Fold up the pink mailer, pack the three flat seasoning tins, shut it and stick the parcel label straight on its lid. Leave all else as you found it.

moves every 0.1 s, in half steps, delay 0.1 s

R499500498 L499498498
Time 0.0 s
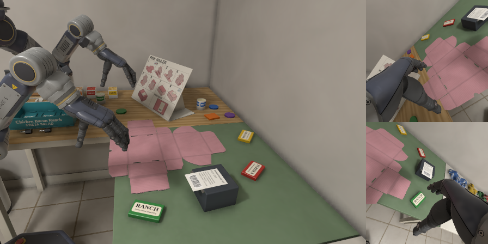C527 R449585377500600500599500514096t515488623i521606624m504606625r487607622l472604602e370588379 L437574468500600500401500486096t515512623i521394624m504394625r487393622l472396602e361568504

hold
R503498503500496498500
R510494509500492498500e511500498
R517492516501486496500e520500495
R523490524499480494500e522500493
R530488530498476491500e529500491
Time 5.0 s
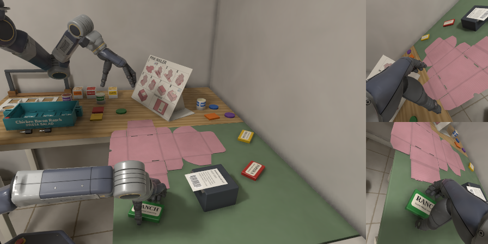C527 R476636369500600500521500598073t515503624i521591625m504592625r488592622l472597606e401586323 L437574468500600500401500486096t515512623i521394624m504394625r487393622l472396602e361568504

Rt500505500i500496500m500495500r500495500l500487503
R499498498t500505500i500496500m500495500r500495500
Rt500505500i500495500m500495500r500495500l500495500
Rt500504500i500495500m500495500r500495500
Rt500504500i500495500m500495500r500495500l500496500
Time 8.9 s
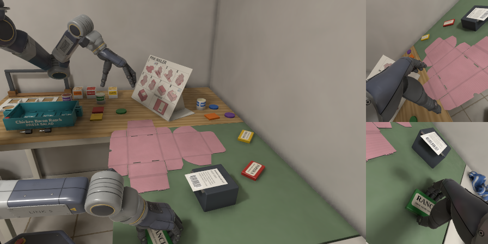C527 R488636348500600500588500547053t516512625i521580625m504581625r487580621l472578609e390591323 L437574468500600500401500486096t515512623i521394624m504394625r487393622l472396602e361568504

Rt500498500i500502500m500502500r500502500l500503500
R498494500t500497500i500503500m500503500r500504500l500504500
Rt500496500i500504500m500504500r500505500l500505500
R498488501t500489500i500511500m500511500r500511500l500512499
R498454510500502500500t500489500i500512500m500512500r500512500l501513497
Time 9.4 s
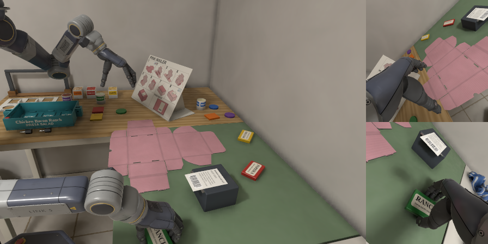C527 R488635348500600500588500547061t516508625i521584625m504584625r487585622l472582609e390591323 L437574468500600500401500486096t515512623i521394624m504394625r487393622l472396602e361568504

R494422525500504502500
R485434560499506504500l500505498
R480462592499510504500
R476478605499512504500
R476482607499514506500
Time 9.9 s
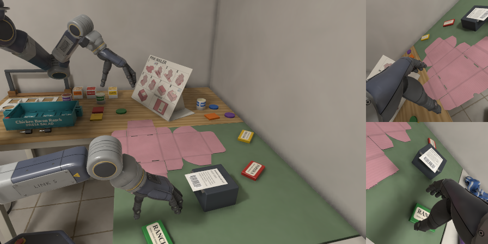C527 R485622360498600500590502543084t515497625i521596625m504596625r487596622l472596607e392591326 L437574468500600500401500486096t515512623i521394624m504394625r487393622l472396602e361568504

R478484608497514505500e530488530
R478484608497514503500e535484533
R476486607499512504500e536484540
R476486607501512506500
R476484607499514506500
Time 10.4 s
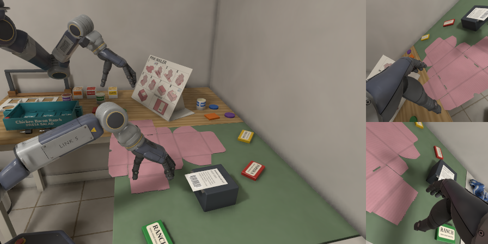C527 R479618390493600498595507531084t515497625i521596625m504596625r487596622l472597606e400588335 L437574468500600500401500486096t515512623i521394624m504394625r487393622l472396602e361568504

R476484599499512504500
R485490560500508502500
R494496517
hold
hold
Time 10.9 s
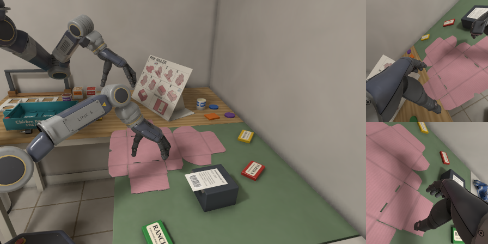C527 R474615410489599497597511522084t516497625i521596625m504596625r487596622l472597606e407583346 L437574468500600500401500486096t515512623i521394624m504394625r487393622l472396602e361568504

hold
hold
L500498500
L509496504501500496500e506506493
R499498498 L524490510500500492500e512516484
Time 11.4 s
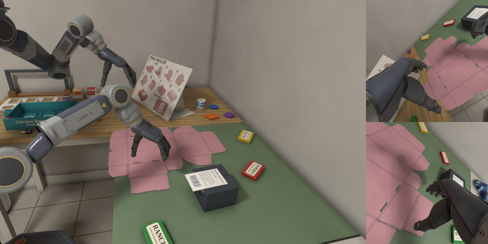C527 R474615410489599497597511523084t516497625i521596625m504596625r487596622l472597606e406583346 L437574468500600500401500486096t515512623i521394624m504394625r487393622l472396602e361568504

L540486520498498489500e518524476
L554488534497496489500e525530465
L561496546497494487500e528538453
L560512558498492489500e526544445
L554532565499492494500e523546438
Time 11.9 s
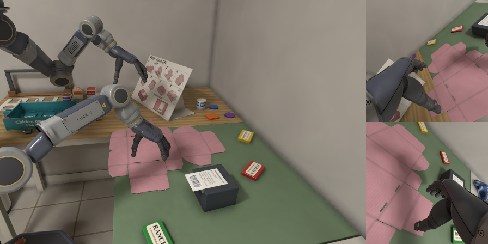C527 R474615410489599497597511523084t516497625i521596625m504596625r487596622l472597606e407583346 L449571476509600498402509484096t515512623i521394624m504394625r487393622l472396602e366575496

L541558568500492500500e519546432
L525584566500492508500e513544431
L510604558501494513500e506540432
L495614546502496517500e501534436
L482614533502498519500e497528444
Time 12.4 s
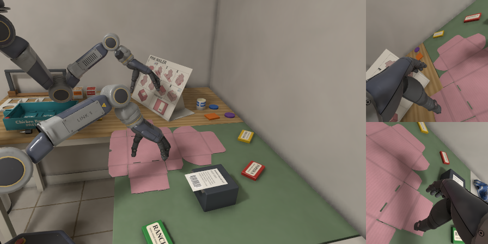C527 R474615410489599497597511523084t516497625i521596625m504596625r487596622l472597606e406583346 L459590494505600497403505477096t515512623i521394624m504394625r487393622l472396602e371587478

L476602521502500519500e495522453
L476580513502502515500e494514466
L482550506502502509500e495508478
L489522502501500504500
L496504499
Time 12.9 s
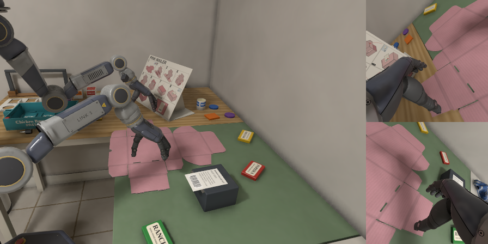C527 R474615410490599497597511523084t516497625i521596625m504596625r487596622l472597606e406583346 L454614500490600497403490477096t515512623i521394624m504394625r487393622l472396602e369592467

hold
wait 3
L497496497
hold
hold
R502504499i500499500m500499500r500499500l500499500 L502502499t500499500i500501500m500501500r500501500
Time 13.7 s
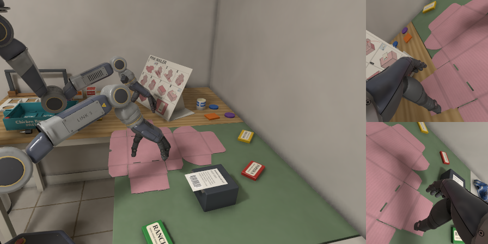C527 R474615410489599497597511523084t516497625i521596625m504596625r487596622l472597606e406583346 L453615499490599498403490477096t515512623i521394624m504394625r487393622l472396602e369592467

R522534501t499504500i500495500m500495500r500495500l500496502 L521532507t500491501i500509501m500509500r500509500l500507504
R542564504l500498501 L539564518t500488501i500513501m500512500r500512500l500509505
R544574505t500504500i500495500m500495500r500495500l500496502 L539574518t500487501i500513501m500512500r500512500l501509504
R534566504t500503500 L528566511t500494500i500505500m500505500r500505500l501504502
R514552503m500499500 L514550503t500496500i500503500m500505500r500505500l500502501
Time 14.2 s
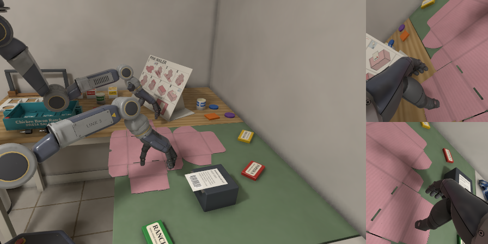C527 R482626411489599497597511523075t515501625i521591625m504591625r487591621l472594608e408582348 L460626503489599497403489477078t515500624i521408626m504406625r488405622l472405607e372591468

R498536500t500512500i500494500m500497500 L499536496t500492500i500503500m500502500l500503501
R481518485t500501500i500498500m500499500 L484520480t500499500i500501500m500503500l500502501
R470504472i500502500 L476506465m500501500l500501501
R467500465m500501500 L474498456m500501500
R470500464 L474498456
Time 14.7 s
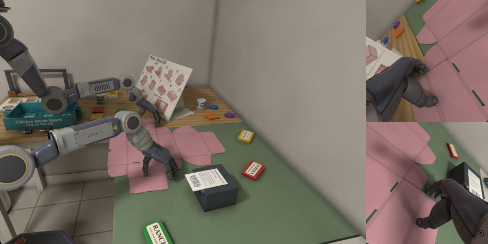C527 R480635409490599497597511523067t515506625i521588625m504588625r487590621l472592608e405584347 L459635500490599498403490477069t515495624i521411626m504410625r488410622l472408608e369593465

R472500462e475518469 L473500458
R472500462 L473500458
R474500463 L473498458
R472500462 L471498458i501500500
R472500462 L471500458
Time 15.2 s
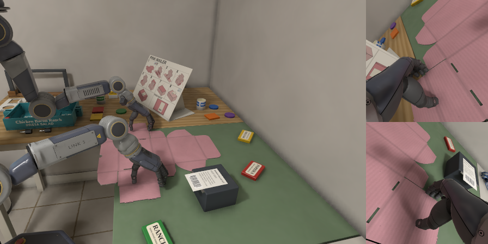C527 R473635399490599498597510523070t515504625i521590625m504589625r487590621l472592608e396590339 L452635489490599498403490477070t515496624i520410625m504410625r488410622l472408608e361597458

R474500463 L473500458
R475502461500498502500 L473498458i502501500
R475502461 L473498460
R473502460i500499500 L473498460
R474502463 L476500463
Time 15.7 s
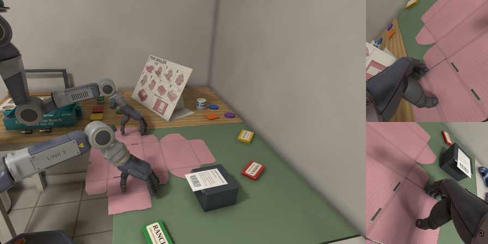C527 R467635388490599498597510523070t515504625i521590625m504589625r487590621l472592608e386595335 L445635478490599498403490477070t515496624i521411625m504410625r488410622l472408608e353599451

R483502477 L485500476
R494502492 L494498490
Ri501499500
hold
hold
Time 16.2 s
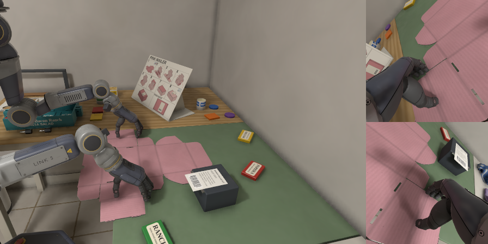C527 R463635383490599498597511523070t515504625i521589625m504589625r487590621l472592608e380597334 L442635473490599498403490477070t515496624i521411625m504410625r488410622l472408608e349599449

Li501499500
L498500500
Li500499500
hold
Rm499501501
L500500500
Ri500500501
R492488508500500498500t500493499i500508500m500509500r500508500l500506497 L508482500t500496500i500501500m500501500r500503500l500502501
R481464526501500494500t500493500i500510500m500511500 L526448502498498500500t500490500i500505500m500503500
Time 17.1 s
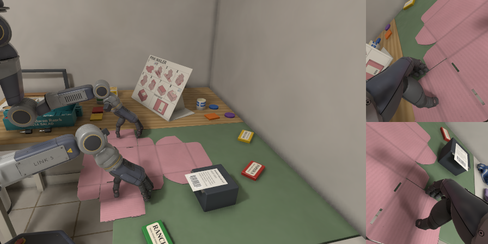C527 R463635384490599498597511523070t515504625i521589625m504589626r487590621l472592608e380597334 L442635473490599498403490477070t515496624i521411625m504411625r488410622l472408608e349599449

R466458547503498488500i500507500m500506500 L551436502496496501500t500489500i500506500r500502500
R444476562504498483500i500501500r500501500 L572454499492492500500t500502500i500501500m500501500
R429496573505500479500m501498500 L586474494490490500500i500498500
R426502577505500479500 L590480495490490500500
R426504575505498479500 L592480496490490500500t500502500
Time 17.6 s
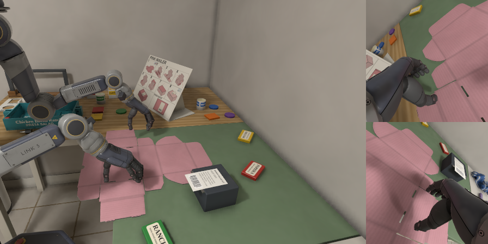C527 R452629397502600501597498524086t515497625i521597626m504598626r487597622l473594607e372599336 L458624473490599492405488473062t515491625i521414625m504413625r488413622l472410609e365596458

R429506571505498479500 L592480496490490500500
R443512558506498485500 L592480494490490500500
R465524535504498491500 L590480493490490500500
R482534514501500496500 L584488494491492502500
R493532504500500498500 L573506495493492504500
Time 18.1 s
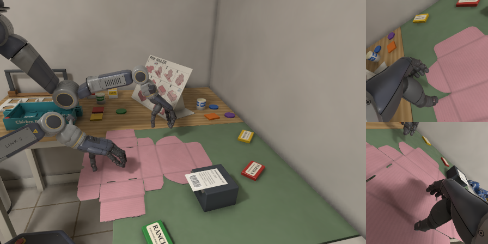C527 R437632414518598505595481525085t515497625i521597626m504597626r487597622l473594607e363600337 L483619471490598481408483465065t515493624i521414625m504413625r488413622l472410609e388583463

R498524500 L549526500492494506500
L520542501494498509500
L502548500495500513500
Rt501502500i500499500 L494548501494500515500
Rt501507501i500496501m500498500 L486536497495500511500
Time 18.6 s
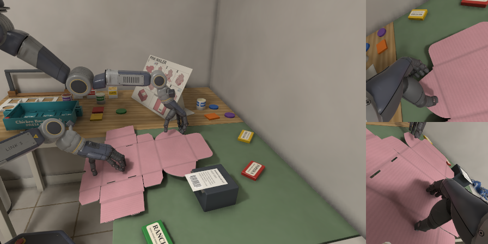C527 R436637415519598505595480525085t515497625i521597626m504597626r487597622l473594607e362600337 L494627471481595473411472464065t515493624i521414625m504413625r488413622l472410609e402570463

Rt501512501i500494501m500496500 L477516494
Rt501510501 L477502494
Rt500506501i500499500m500497500
R500504498499500506500t500501500m500499500 L496492499
R502502499497500514500t500498500i500502499 L499484498
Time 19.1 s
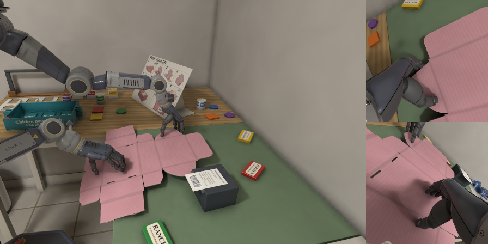C527 R436637415519598505595480525074t515504625i521591627m504595625r487597622l473594607e362600337 L490631470477593471412467464065t515493624i521414625m504413625r488413622l472410609e402571463

R504504499495500521500t500497499i500503499m500501500 L499476498
R502504499494500525500t500496499 L496472499
R500506498492500525500i500502500 L494468499
R500506498492500525500t500497500 L490464498
R499508498495500521500i500501500e546492505 L483456494501500496500
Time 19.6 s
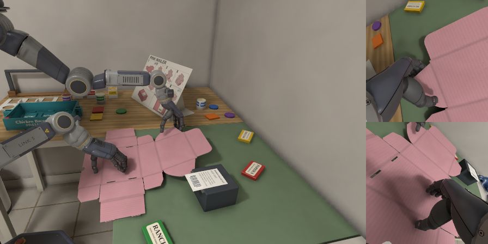C527 R437636415503600501597497525079t515501625i521595626m504595624r487597622l473594607e372599339 L490625470477593471413467464066t515493624i521412625m504413625r488413622l472410609e401571463

R497510497497500514500e527496500 L471446491504500493500e469530509
Rt500498500i500502500m500502501 L462440489504500491500
Ri500503500 L454438487505500489500i499503500
Rm500503502 L446440487505502487500
Ri500503499 L440444485508504485500
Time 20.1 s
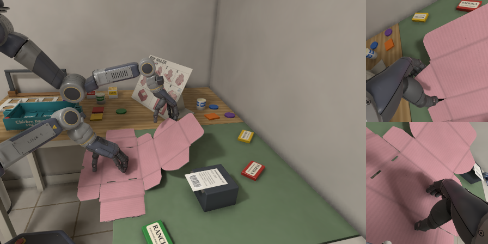C527 R437635415496600499597504525083t515497625i521595626m504596624r487597622l473594607e378598339 L482611468484595475411475463066t515493624i521411625m504413625r488413622l472410609e392580464

L432454483511514488500i500505500
Ri500500499 L425468486516528492500
Ri500499500m500504501 L419480486516532492500
L414486483513524491500i501504501
Rm500505502 L410494480509514488500
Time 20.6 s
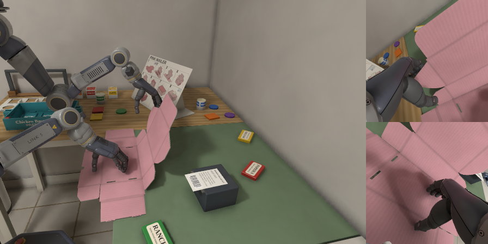C527 R437635415496600499597504525084t515497625i521597625m504595625r487597622l473595607e378598339 L463600465493599488403490476065t515493624i520413625m504413625r488413622l472410609e378590462

Rm500505502 L411502478505506487500
L411512476503502486500
Rm500506501 L415520477503500486500
L421530479501500486500
L431536481501500488500
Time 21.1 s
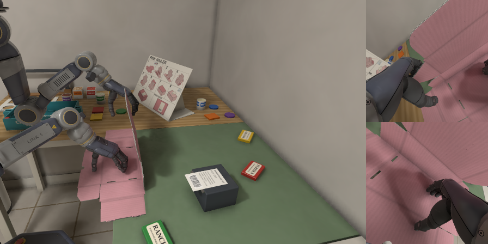C527 R437635415497600499597504525084t515497625i521597625m504595625r487597622l473595607e378598339 L440602459506600494402505482065t515493624i521414626m504413625r488413622l472410609e351599450

Rm500506501 L438538485502500490500i499502500
L446540487502500492500i499501500
Rm500506501 L461532490501500496500
Rm500507501 L483516496
L506494508i500502500
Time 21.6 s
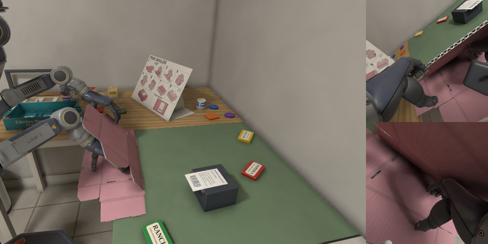C527 R437635415496600499597504525085t515497625i521597625m504596625r487597622l473595607e378598339 L424610455516599495403514482065t515493624i521413626m504413625r488413622l472410609e325596432

Rm499506502 L531468526499500506500
L544454546498500508500
L547456561498500508500
L544464573498500508500
L540472580500500508500
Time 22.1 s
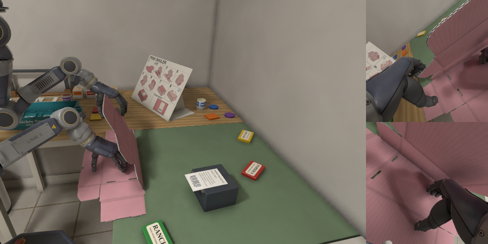C527 R437635415497600499597503525084t515497625i521597625m504596626r487597622l473595607e378598339 L431603464511599495402510482065t515493624i521414626m504413625r488413622l472410609e341600443

Rm500508501 L529482565501500506500
L513492530499500504500i500499500
L503498505
Rm500509500 L500498498
hold
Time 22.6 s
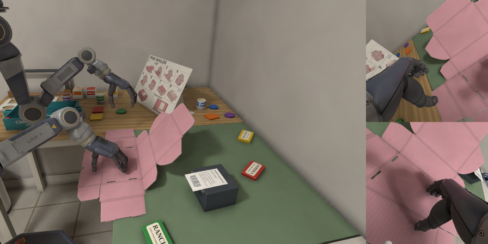C527 R437635415497600499597503525084t515497625i521597625m504596626r487597622l473595607e378598339 L437599477506600493402505482065t515493624i521414626m504413625r488413622l472410609e355599453

Rm500509500
R487500493501498502500t500507499i500491500m500494500r500492500l500494502 L504510483502514500500t500495500i500504500m500505500r500505500l500504500
R466474486503492495500t500511499i500487500m500489500r500488500 L509528455504540501500
R453462480510486484500t500510500i500494500m500489500l500494501 L511538437506556501500i500504500m500505500r500505500l500504500
R451472480515482471500i500496500m500495500 L508538434506560501500t500497500m500501500l500503500
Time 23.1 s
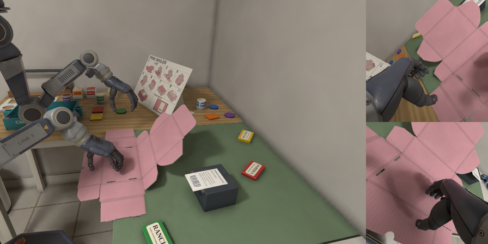C527 R433632413501600501596499529067t515506624i521586625m504589625r487588622l473586610e372599338 L439603471504600495400504501057t515489625i521417626m504417625r488417622l472415609e355599453

R452488478519478464500t500503500i500497500m500499500e317484490 L506538435506560501500t500499500m500502500l500501500
R454496476520476460500t501509500i500493500m500498500e322462487 L507540436506562501500t500493500i500504500m500503500l500501500
R455502475519476457500t500501500i500498500m500499500e351448478 L512544435504562501500t500499500i500501500m500501500
R457504475519478457500t500498500i500502500m500498500 L511548437504562499500
R461512476518478459500i500503500 L506554442504564499500
